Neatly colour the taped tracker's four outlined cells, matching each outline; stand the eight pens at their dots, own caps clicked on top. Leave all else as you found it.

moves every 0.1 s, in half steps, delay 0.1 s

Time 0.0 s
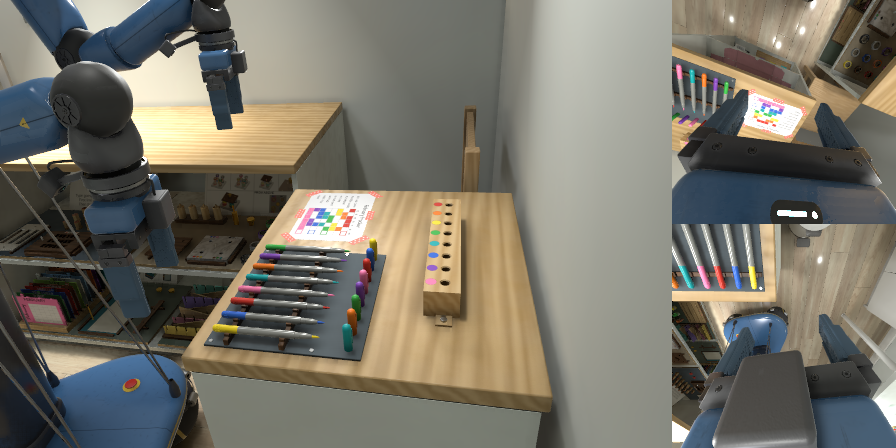C529 R437584374500600500497500400094e360534397 L444564483500600500503500600094e371531503

hold
B501500499
B504500498
B509500496
B513500494
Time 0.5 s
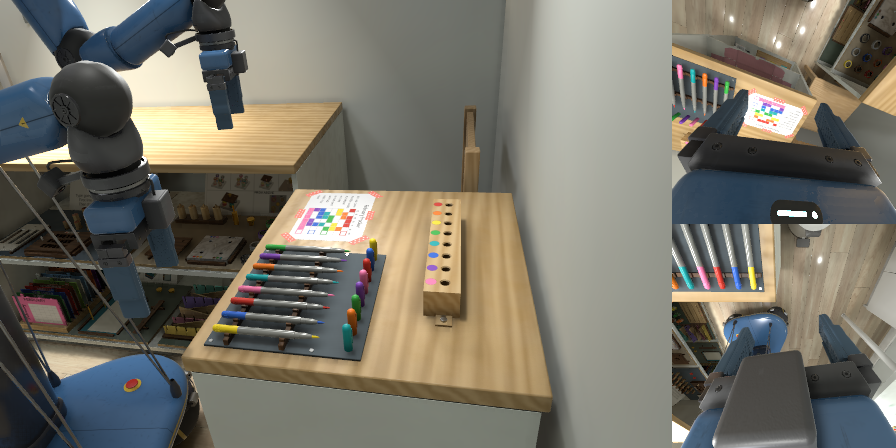C529 R437584374500600500497500400094e361534397 L445564482500600500503500600094e372531503

R504502500 B517500492
B521500491
L502500500 B524500489
B527500488
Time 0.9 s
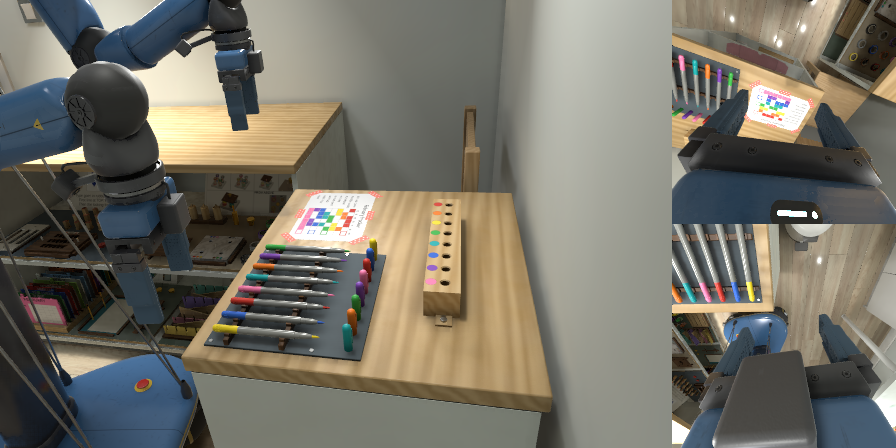C529 R443584370500600500494500400094e367534396 L454564478500600500506500600094e380531502

B529500487
B531499486
B533499485
B534500484
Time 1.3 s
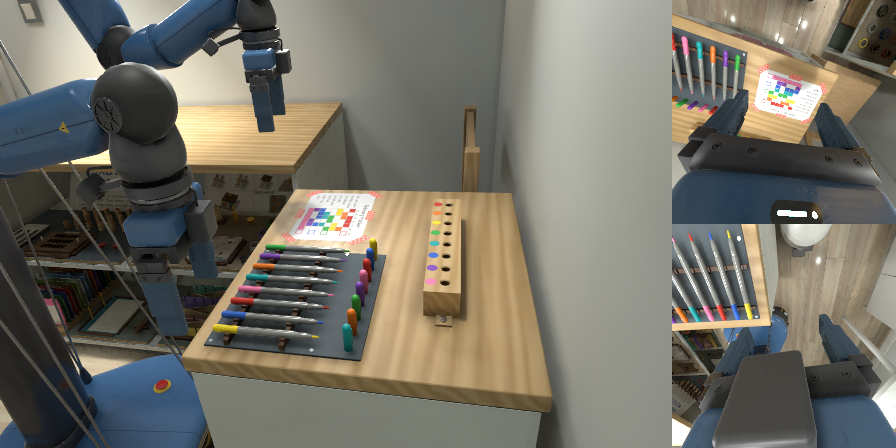C529 R452584364500600500490500400094e377534393 L467564472500600500510500600094e394531498

B534500484
B534499484
B534499484
B533500485
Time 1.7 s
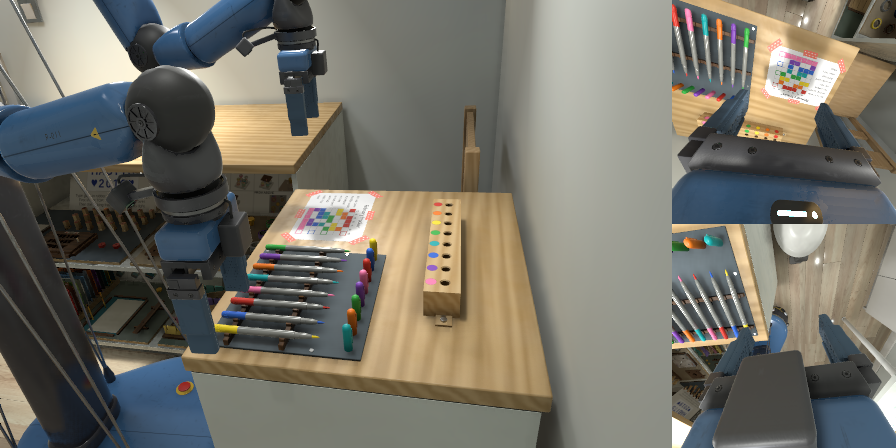C529 R463585357500600500485500401094e389534389 L483564463500600500515500599094e411531493

B531500486
B529500487
B526500488
B523500489
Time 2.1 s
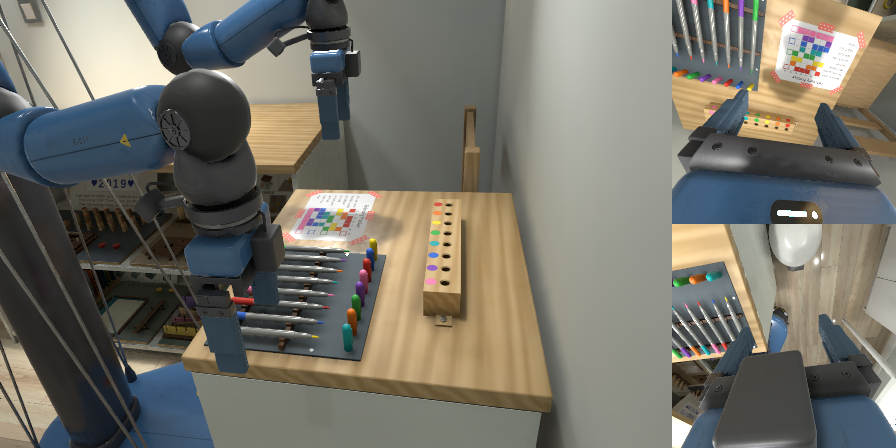C529 R472585350500600500481500402094e399534385 L497564455500600500519500598094e427531488

B520500490
B516500492
B512500494
B509500496
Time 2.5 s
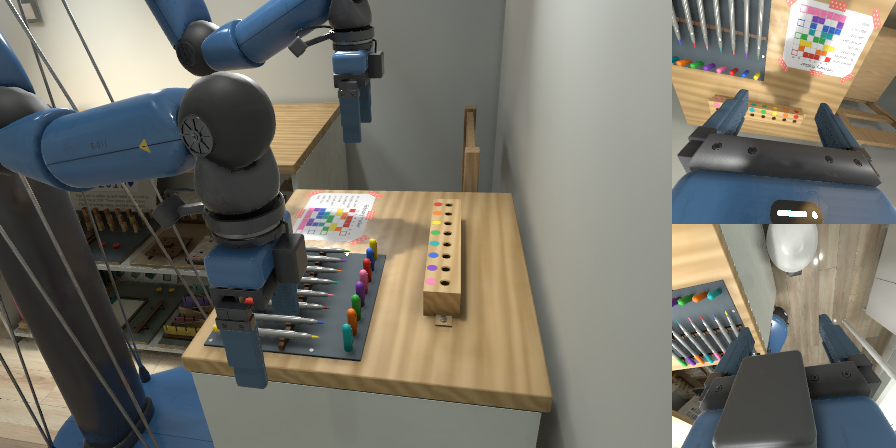C529 R477585345500600500478500402094e406534383 L505564450500600500522500598094e437531485

hold
hold
hold
hold
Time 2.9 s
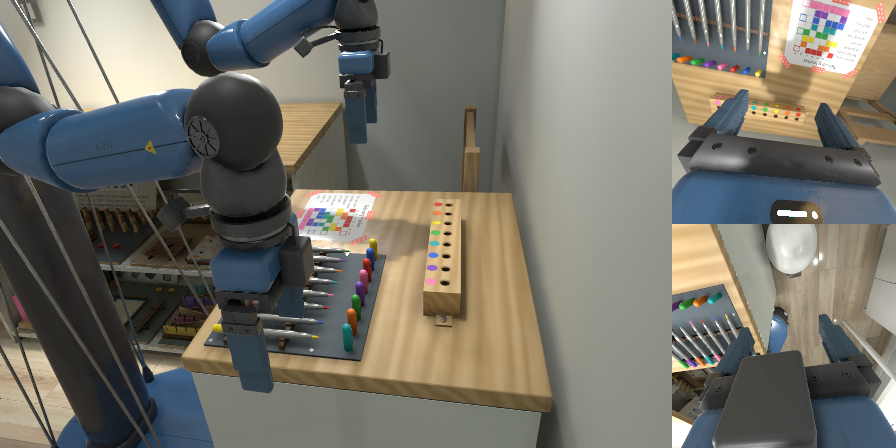C529 R478585344500600500478500402094e408534382 L507564449500600500522500597094e439531484

hold
hold
hold
R500506500 L500506500
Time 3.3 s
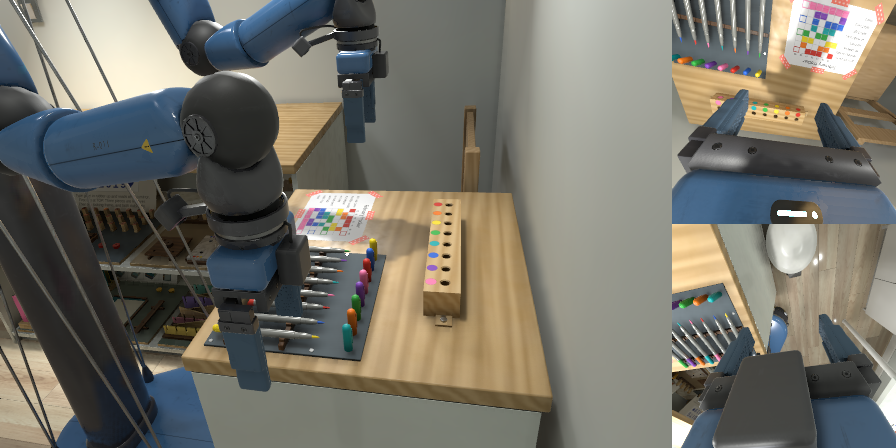C529 R478584344500600500478500402094e408534382 L506564449500600500522500597094e439531484

R500518500e500518500 L498518500e500518500
R498534500e500536500 L498534500e500536500
R498544500e500544500 L500544500e500544500
R500548500e500542500 L502548500e498542500
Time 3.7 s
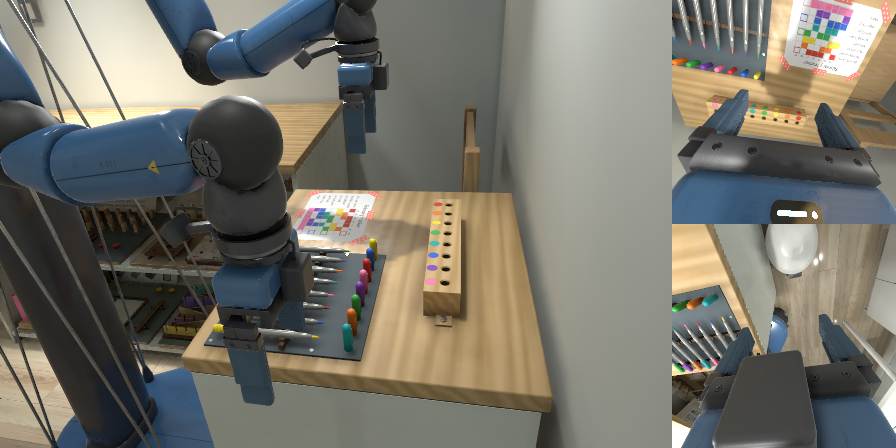C529 R478590344500600500478500402094e408538382 L506570449500600500522500597094e439535484

R500544500e500540500 L500544500e498542500
R500534500e500540500 L498534500e502540500
R500516500e502530500 L498516500e504528499
hold
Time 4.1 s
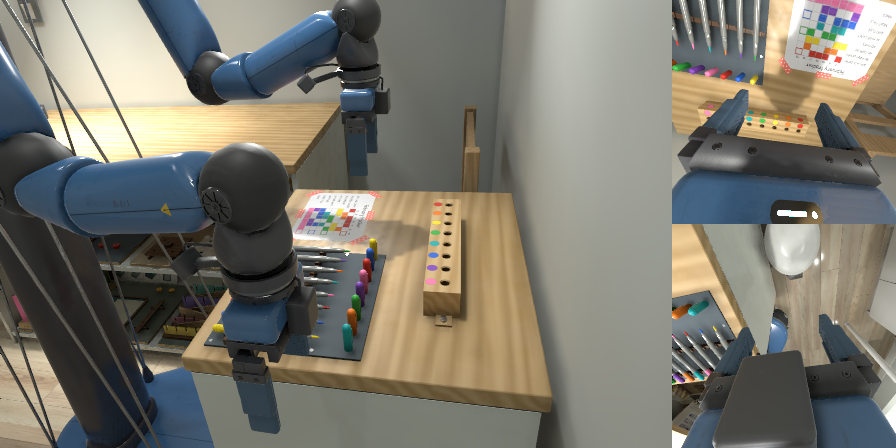C529 R478599344500600500478500402094e408547382 L506579449500600500522500597094e439544484

L500498500
hold
hold
R500500500500500498460 L500500500500518500460
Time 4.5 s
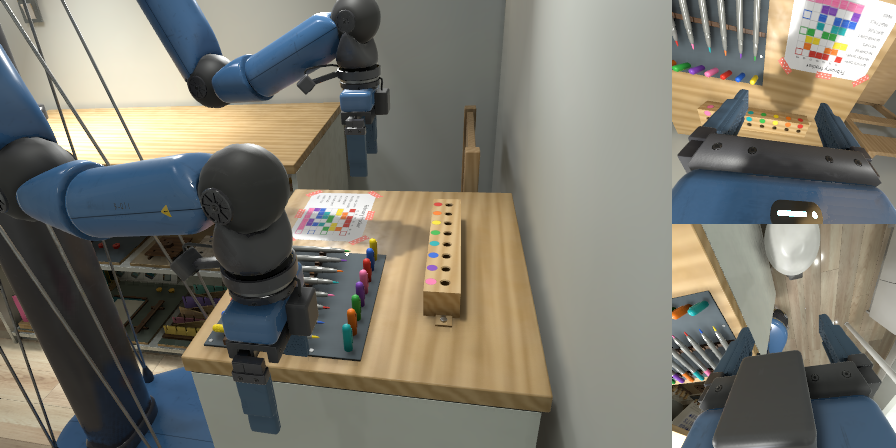C529 R478599344500600500478500402094e408548382 L506579449500600500522500597094e439545484

R502496498499500494460 L500500500500540500460
R500490492497500486460 L500500500500562500460
R501486487495500479500 L500500500500582500500
R503482485494500473500 L500500500500596500460
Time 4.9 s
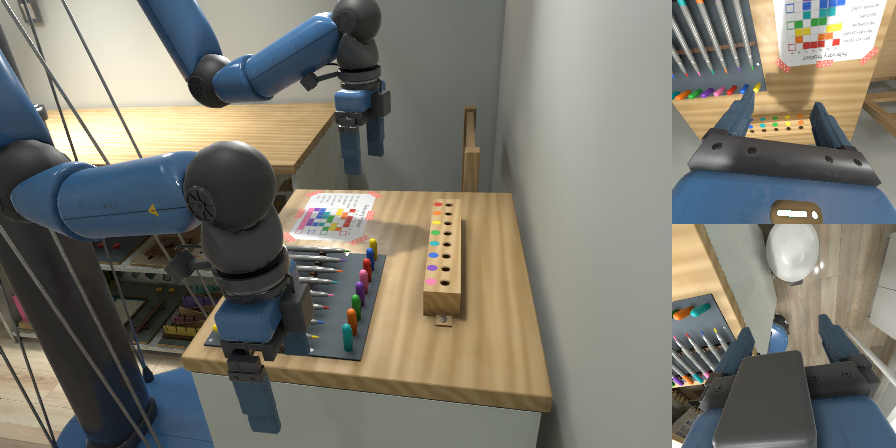C529 R478598343507600498478500403086e406549383 L507579449500600500556500583072e439545484

R505478485493500469460 L498498500500604500460
R503480485493500471460 L498498500500606500468
R503484487495500477500 L500500500500606500500
R502490491497500486500 L500500500500606500500
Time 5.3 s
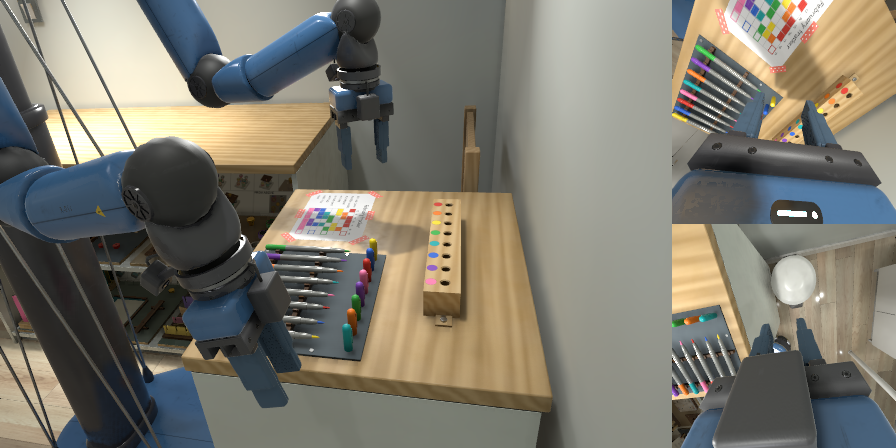C529 R479593340529596494478500402028e397552386 L506579449500600500598500519046e439545484

R501496496499500494500 L500500500500606500500
L500500500500600500500
L500500500500592500500
L500500500500578500500
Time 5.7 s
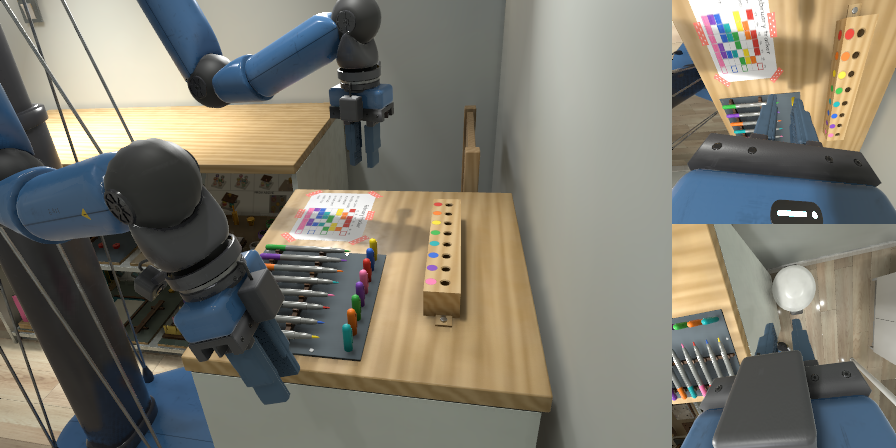C529 R479592339533594493478500402024e395552387 L506579449500600500583500444022e439545484

L500500500500562500500
L497504495498546498500
L491510486496534499500
L476522468496528499500
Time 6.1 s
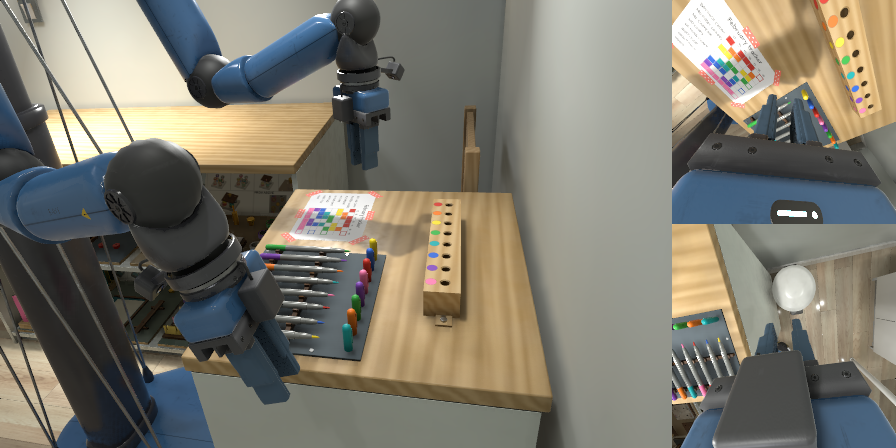C529 R479592339533594493478500402024e395552387 L506580448500600499552499414022e439545484

L464534449496528499500
L452542431496528499500
L445544420495528497500
L443544419496528499500
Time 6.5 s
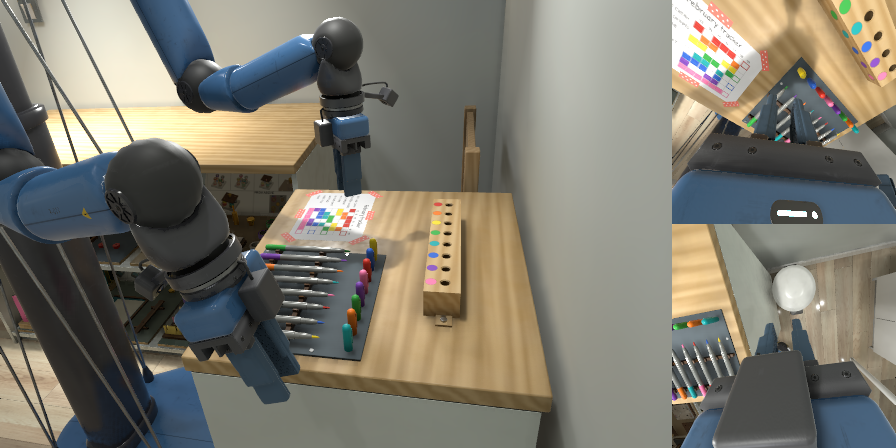C529 R479592339533594493478500402024e395552387 L497587435501600496532496405022e434547482

L441544419496528501500
L441542419498528502500
L443538421501528504500
L443532421503528505500
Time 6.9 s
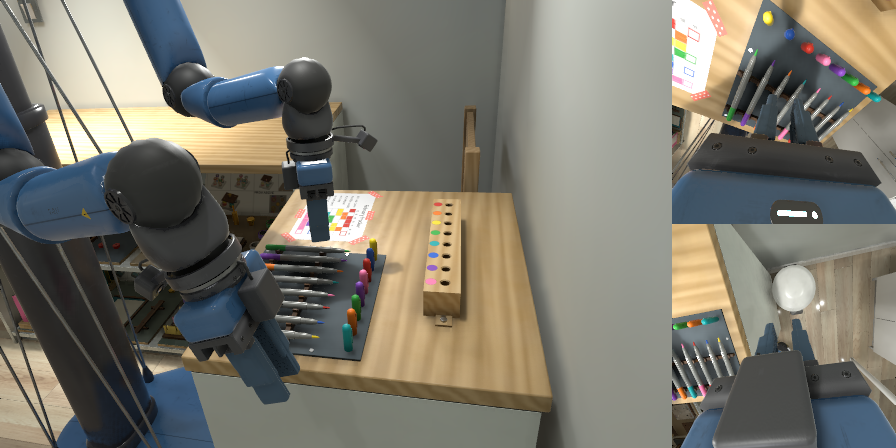C529 R479592339533594493478500402024e395552387 L484597417499600495510495401022e429547478

L444528423504528507500
L450520433504528507500
L460516450504526507500
L475514471502522508500
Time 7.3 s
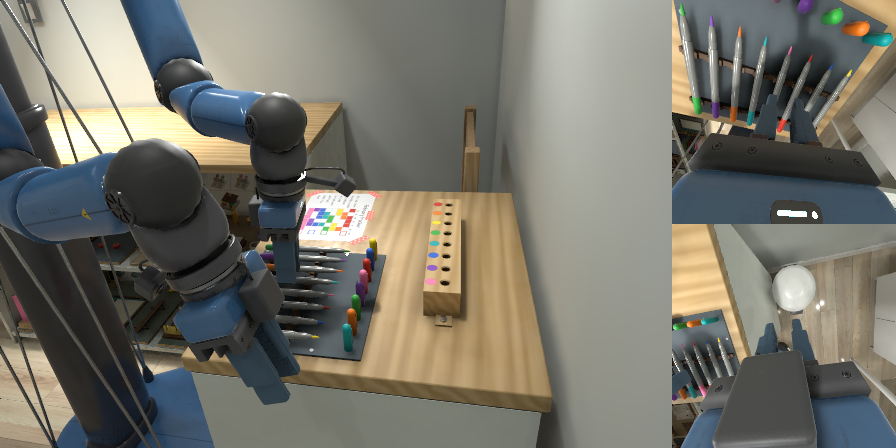C529 R479592339533594493478500402024e395552387 L473603402493600500489499401022e430544468

L487510487502518508500
L495506497501510506500
L500502500500504502500
L500502500
